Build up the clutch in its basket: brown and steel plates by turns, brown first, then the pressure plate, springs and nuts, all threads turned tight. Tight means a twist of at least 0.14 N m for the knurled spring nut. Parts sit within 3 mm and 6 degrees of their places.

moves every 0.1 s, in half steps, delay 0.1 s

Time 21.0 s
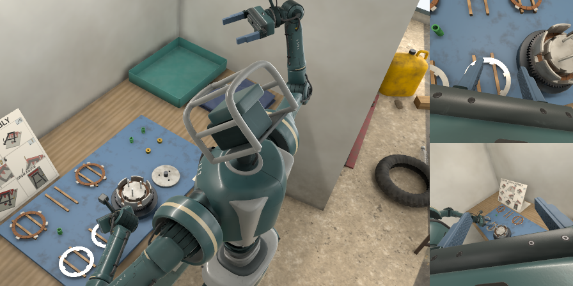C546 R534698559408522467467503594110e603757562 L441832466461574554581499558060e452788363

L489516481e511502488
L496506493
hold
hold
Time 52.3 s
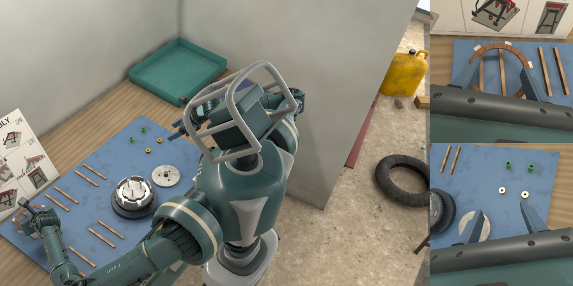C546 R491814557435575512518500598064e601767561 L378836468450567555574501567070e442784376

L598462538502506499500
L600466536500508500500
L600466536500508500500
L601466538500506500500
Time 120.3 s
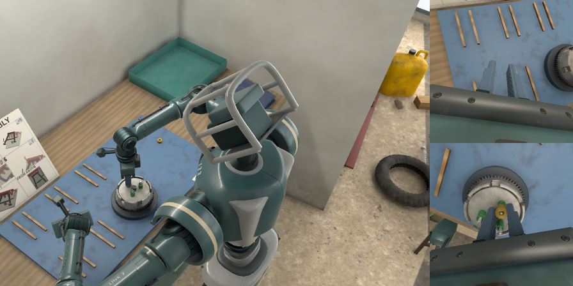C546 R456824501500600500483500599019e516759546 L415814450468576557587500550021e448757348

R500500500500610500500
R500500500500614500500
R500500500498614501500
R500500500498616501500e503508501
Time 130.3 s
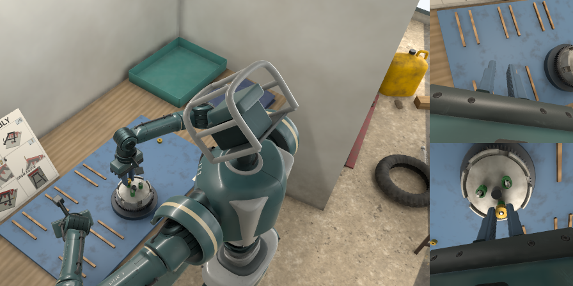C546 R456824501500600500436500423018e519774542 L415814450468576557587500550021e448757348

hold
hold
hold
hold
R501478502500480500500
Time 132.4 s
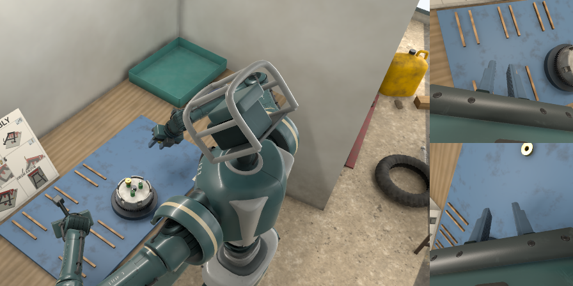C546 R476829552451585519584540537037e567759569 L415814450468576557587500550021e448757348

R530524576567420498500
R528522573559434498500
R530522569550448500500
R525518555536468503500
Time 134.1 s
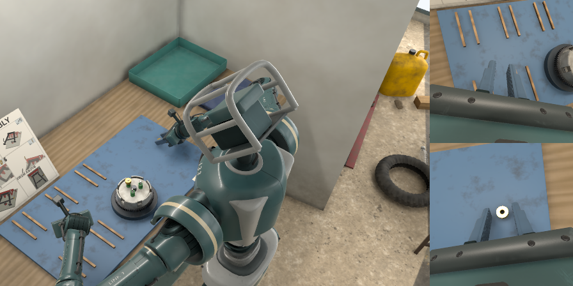C546 R477846576435570529541500591037e574764568 L415814450468576557587500550021e448757348

hold
hold
R500500500500500500477
hold
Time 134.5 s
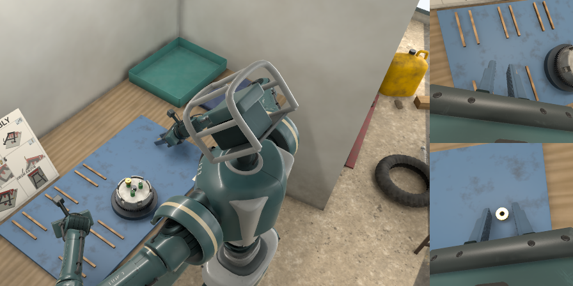C546 R477846577435570529541500591036e573764568 L415814450468576557587500550021e448757348

hold
hold
hold
hold
R500500500500500500493
R500500500500500500504
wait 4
R501478497500496500500
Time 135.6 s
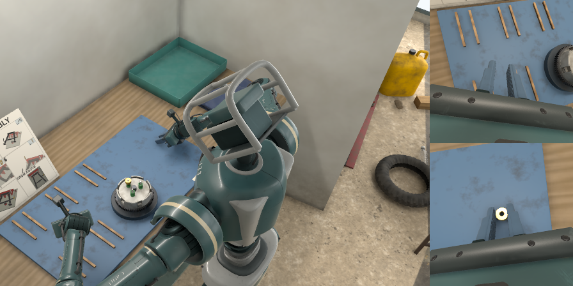C546 R477846577435570529541500591020e573764568 L415814450468576557587500550021e448757348

R498456489500492500500
R491444462500490500500
R486450432500486500500
R482456413500484500500e488480503
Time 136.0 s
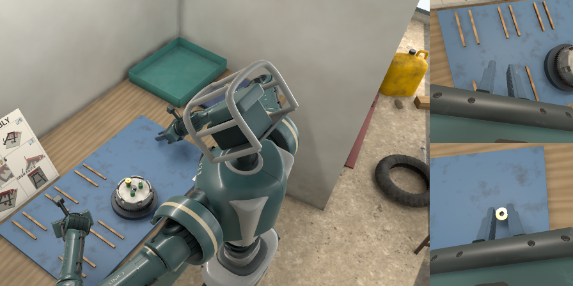C546 R476839573434570526537500593020e575760569 L415814450468576557587500550021e448757348

R481462404500484500500
R481464397500484500500
R482464399500484500500
R479462398500484500500
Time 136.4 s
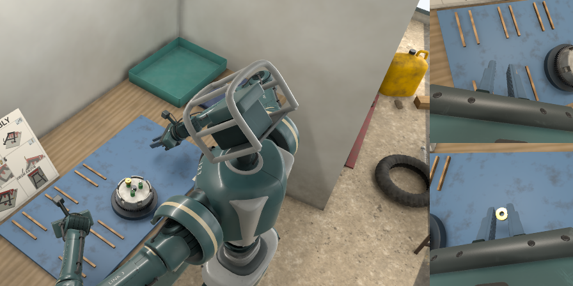C546 R472831554431570519526500597020e571757569 L415814450468576557587500550021e448757348

R479464401500484500500
R479464398500484500500
R482466399500484500500
R481468397500482500500
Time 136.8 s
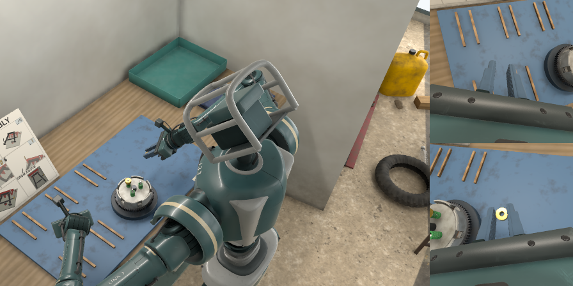C546 R468823533429570511515499599020e563757569 L415814450468576557587500550021e448757348

R481472397500482500500
R480478395500484500500
R481484397500486500500
R484492405499488498500
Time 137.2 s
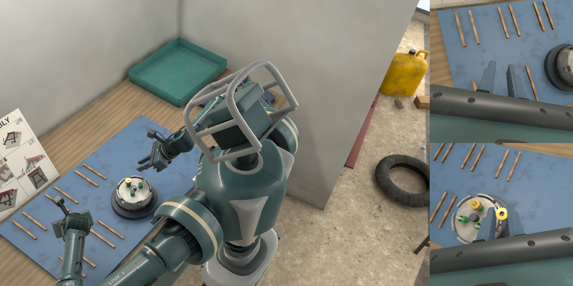C546 R464817511429570503503499600020e549757566 L415814450468576557587500550021e448757348

R486498418499490498500
R488500440500492500500e452506475
R492500457498494501500e465500480
R495500479498496501500e483500490
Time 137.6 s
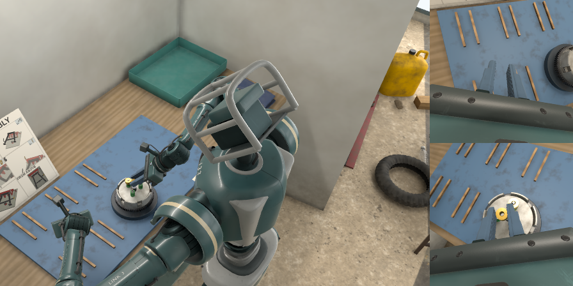C546 R461816494429570497495499600020e535760560 L415814450468576557587500550021e448757348

R498500494500498500500
R500500500
hold
hold
R499508498
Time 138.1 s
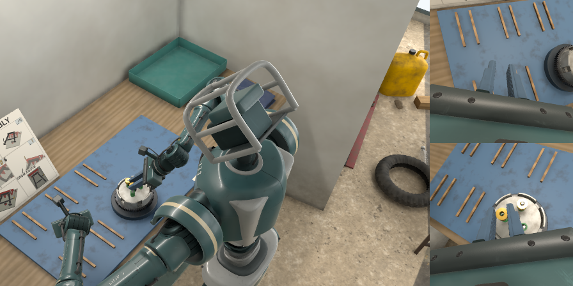C546 R460816491429570495493500600020e533759559 L415814450468576557587500550021e448757348

R498514497498500501500
R498520497
R499520498
R502518499
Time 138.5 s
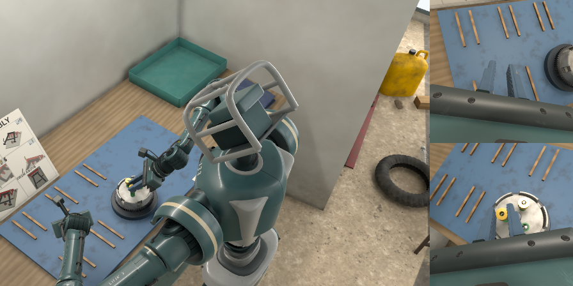C546 R460818490429570495493500600020e532761558 L415814450468576557587500550021e448757348

R500512500
R500508500
hold
hold
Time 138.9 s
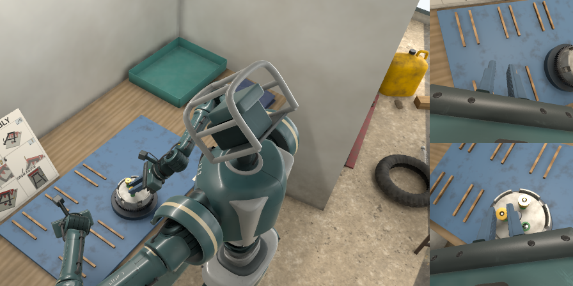C546 R460821490428570495493500600019e533763558 L415814450468576557587500550021e448757348

R499504498501500487515
R501504497502500474500
R502506499504500466500
R501504502501500463500
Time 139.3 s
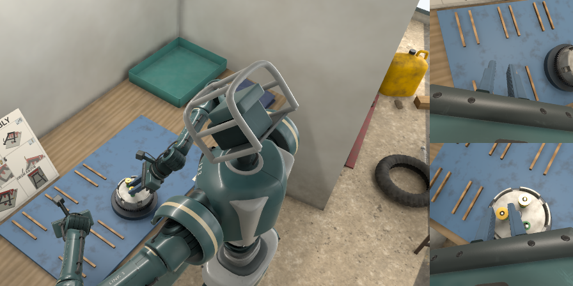C546 R460821490435576496493500600027e530760557 L415814450468576557587500550021e448757348

R503502501501500463500
R503500498503500462500
R503502498502500460500
R504502499502500460500
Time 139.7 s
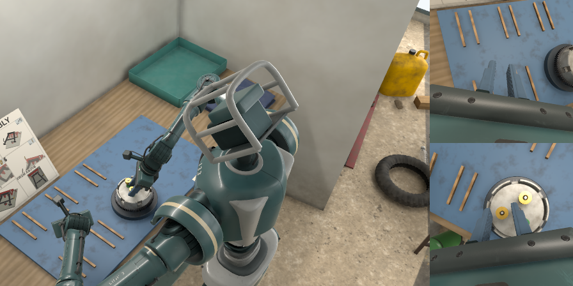C546 R460822490457590497493500600034e523752553 L415814450468576557587500550021e448757348

R506502501503502462500
R504500499503500462500
R503500498501500463500
R503498498500500468500
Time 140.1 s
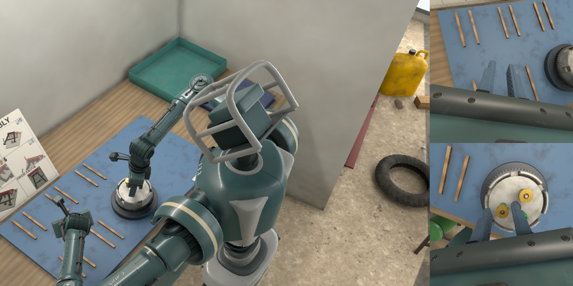C546 R461823490481598499494500600034e516749547 L415814450468576557587500550021e448757348

R502498499499500481500
hold
R501502502
hold
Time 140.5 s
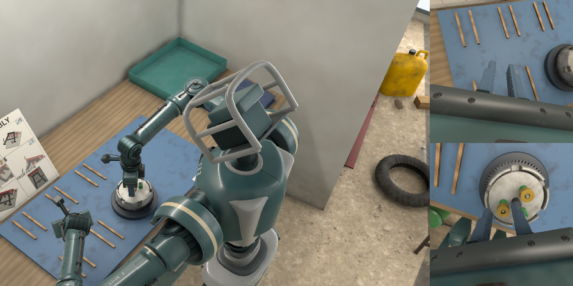C546 R461822490500600499493501600034e512749543 L415814450468576557587500550021e448757348

hold
R500500500
R500500500502500499475
R499502503
R499502503503504501500
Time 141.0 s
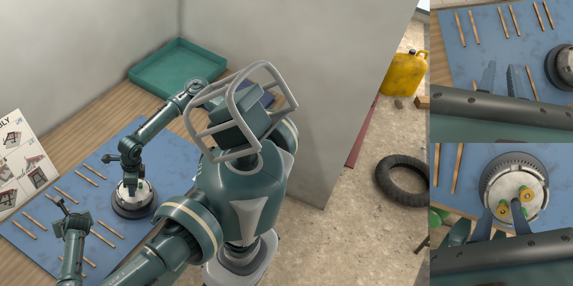C546 R461823490499600499493501600033e512749543 L415814450468576557587500550021e448757348

R500502500502512499500
R500502500500536500500
R500502500500572500500
R500502500500598500500
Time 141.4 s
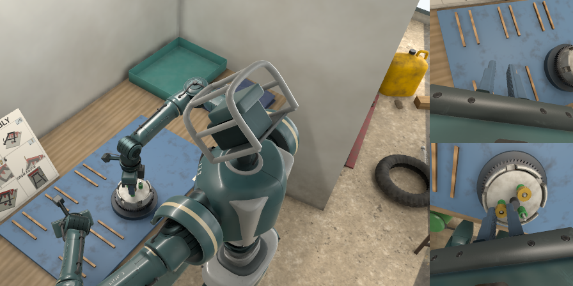C546 R461823491500600501500499600019e512750543 L415814450468576557587500550021e448757348

R500502500500608500500e500502500
R500502500501608502500
R500502500501608502500
R500502500500608500500
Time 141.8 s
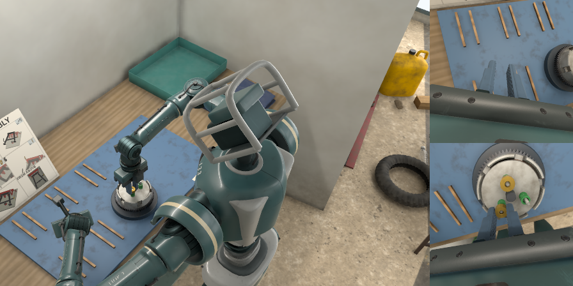C546 R461823491500600501571500570018e512750543 L415814450468576557587500550021e448757348

R500502500500608500500e499504498
R500502500501608502500
R500502500501606502500
R500502500501606502500
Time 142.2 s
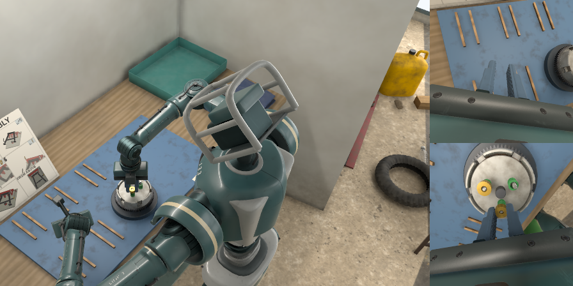C546 R461823491500600501600500509018e513752543 L415814450468576557587500550021e448757348

R500502500498608501500e500504500
R500502500499608503500
R500502500501610502500
R500502500500608500500
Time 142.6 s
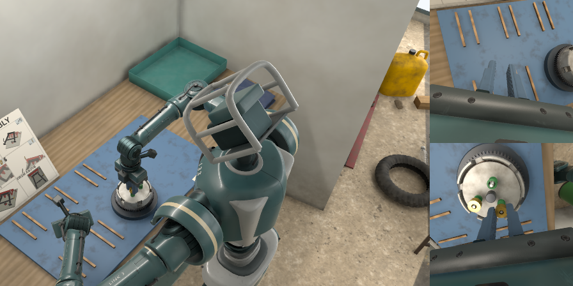C546 R461823491500600501571501429018e513753543 L415814450468576557587500550021e448757348

R502502499500608500500
R502502499501608502500
R502502499501608502500e504506502
R502502499501608502500
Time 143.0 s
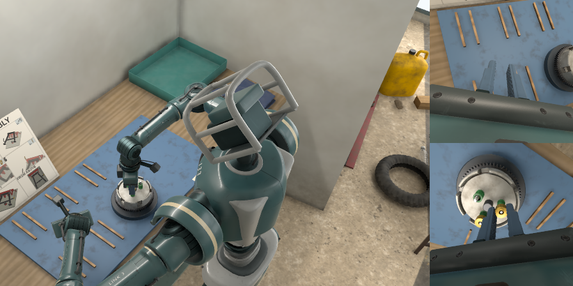C546 R461823491500600501500501400018e513756543 L415814450468576557587500550021e448757348

R502502499500608500500
R502502499500608500500
R502502499500608500500e504508502
R502504499501608502500
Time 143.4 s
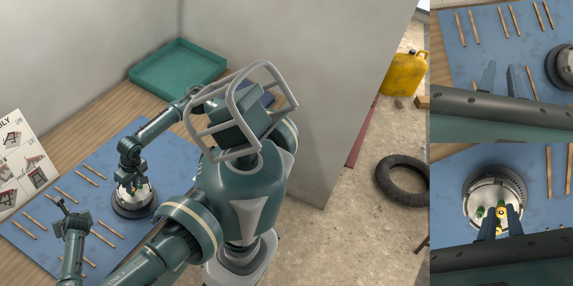C546 R461823491500600501437501422018e514758543 L415814450468576557587500550021e448757348

R502504499501608502500
R502504499501608502500
R502504499498606501500e503512501
R502504499498584501500
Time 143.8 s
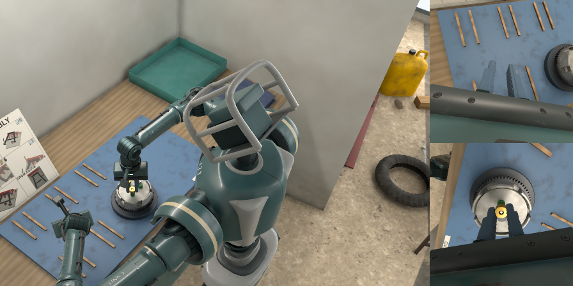C546 R461823491500600501400500499018e514760543 L415814450468576557587500550021e448757348

R502504499500544500500
hold
hold
hold
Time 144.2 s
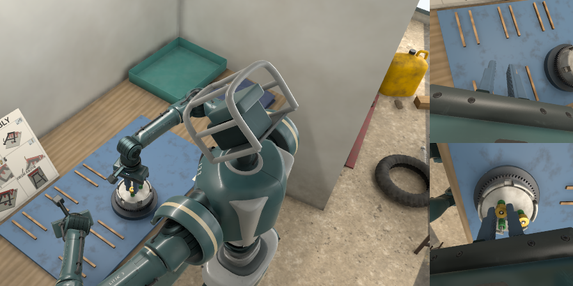C546 R461823491500600501407500537018e514761543 L415814450468576557587500550021e448757348

R500500500500500500500
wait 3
R500502500500490500510
R502502499500476500508
R502502499500442500500
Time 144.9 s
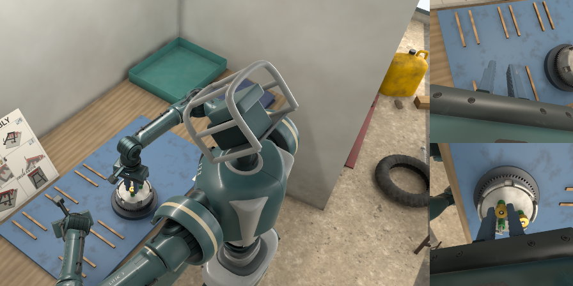C546 R461823491500600501406500535020e514761543 L415814450468576557587500550021e448757348

R500500500500406500500
R498500501500388500500e494484499
R498500501499386498500
R500500500499384498500
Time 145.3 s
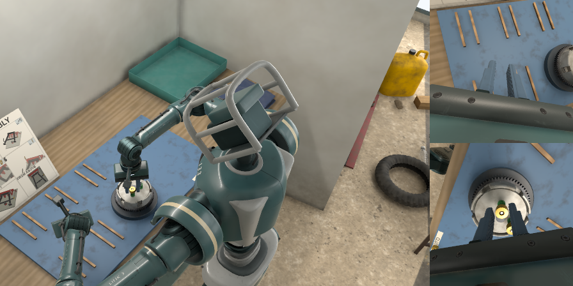C546 R461823491500600501405500468026e514759543 L415814450468576557587500550021e448757348

R500500500500384500500e498488501
R500500500500386500500
R500500500500384500500
R500500500501384497500e497486499
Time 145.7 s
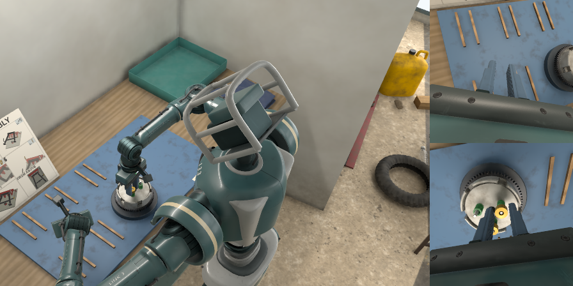C546 R461823491500600501460501408026e514757544 L415814450468576557587500550021e448757348

R500500500501384497500
R500500500500384500500
R500500500500386500500e497486499
R500500500500386500500
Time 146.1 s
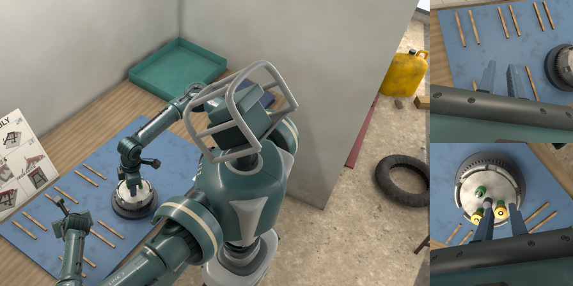C546 R461823491500600501541501409026e513755543 L415814450468576557587500550021e448757348

R500500500499384498500
R500500500499384498500
R498500501500384500500e496488498
R500500500500384500500
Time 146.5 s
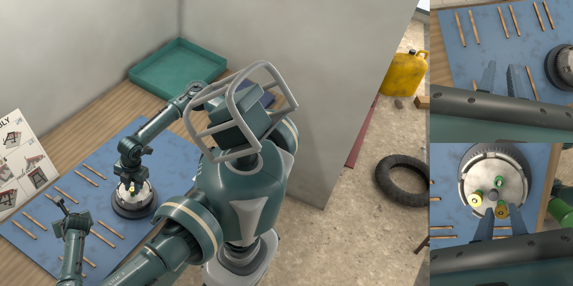C546 R461823491500600500595500469026e513753544 L415814450468576557587500550021e448757348

R500500500502384499500
R500498500500384500500
R500498500500384500500e500494500
R500500500499386498500
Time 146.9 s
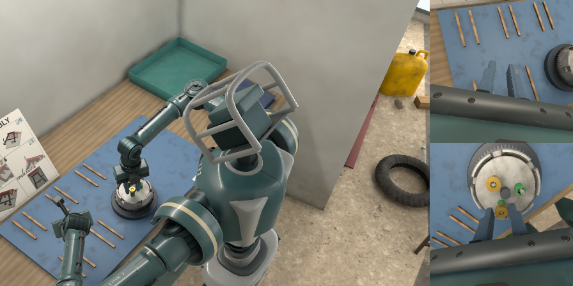C546 R461823491500600500586500551026e513752543 L415814450468576557587500550021e448757348

R500500500500386500500e495488496
R500502500500384500500
R500500500502386499500
R500498500501384497500
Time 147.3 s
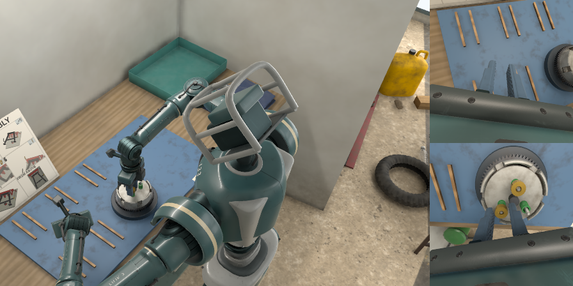C546 R461823491500600501521499598026e512750543 L415814450468576557587500550021e448757348

R500500500499392498500e500494500
R500500500500432500500
R500500500500474500500
hold
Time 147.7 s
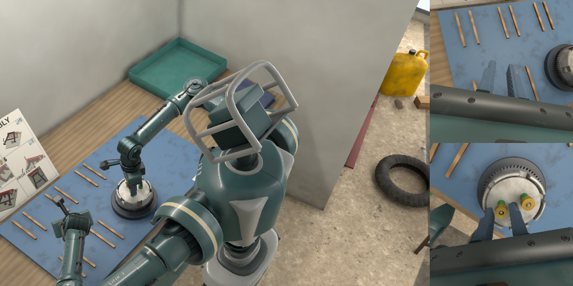C546 R461823491500600501460499592026e512749543 L415814450468576557587500550021e448757348

hold
R500500500500508500483
R500500500500522500500
R500500500501558502500
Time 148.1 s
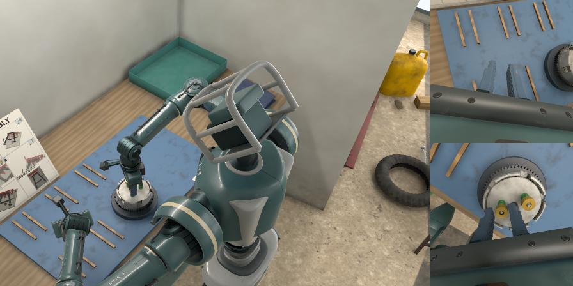C546 R461823491500600501463500593022e512749543 L415814450468576557587500550021e448757348

R500500500501594502500
R500500500498612501500e500504500
R500500500498614501500
R500500500501614502500
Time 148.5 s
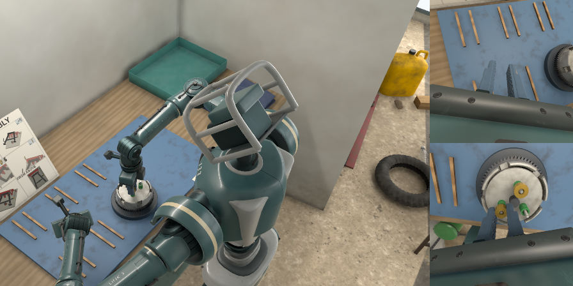C546 R461823491500600500528500596019e512750543 L415814450468576557587500550021e448757348

R500500500501616502500
R500500500501616502500e500502500
R500500500500614500500
R500500500500616500500
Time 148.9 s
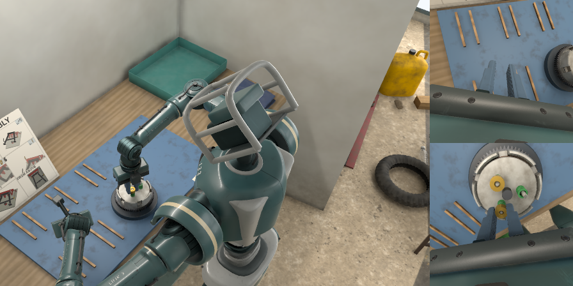C546 R461823491500600501590500543019e512751543 L415814450468576557587500550021e448757348

R500500500501616502500e500502500
R500500500501616502500
R500500500501614502500
R500500500501614502500
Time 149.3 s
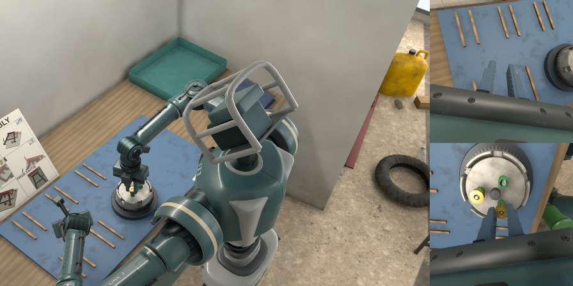C546 R461823491500600501593500462018e512752543 L415814450468576557587500550021e448757348

R500500500501616502500
R500500500501616502500e504508502
R500500500501616502500
R502500499501616502500e500502500
